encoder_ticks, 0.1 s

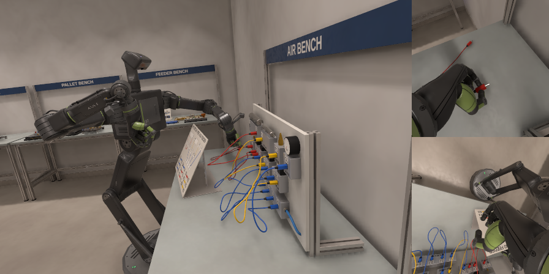R joints 90 88 -67 116 112 -96 -152, 375 -363 321, 67 28 -69, -73 11 -67, 15, tips 17 26 107, 17 68 108, 6 44 74, -10 40 66, -21 39 60. L joints 68 43 -84 96 -129 100 -2, 519 279 89, 46 -10 -88, 41 -86 31, 3, tips 18 -33 106, 18 -58 109, 6 -45 64, -10 -43 57, -21 -42 52. Torso joints 460. Base. Camera 968 -1085 554, -43 87 -25, 90 42 -11
3068,3047,1286,3372,3323,952,316,15,17,26,107,17,68,108,6,44,74,-10,40,66,-21,39,60,2823,2539,1098,3141,586,3182,2029,3,18,-33,106,18,-58,109,6,-45,64,-10,-43,57,-21,-42,52,460,0,0,2048

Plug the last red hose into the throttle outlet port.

3068,3047,1286,3372,3323,952,315,15,17,26,107,17,68,108,6,44,75,-10,40,66,-21,39,60,2831,2472,1124,3122,581,3191,2111,0,18,-36,104,19,-54,106,6,-45,64,-10,-43,57,-22,-41,53,460,0,0,2048
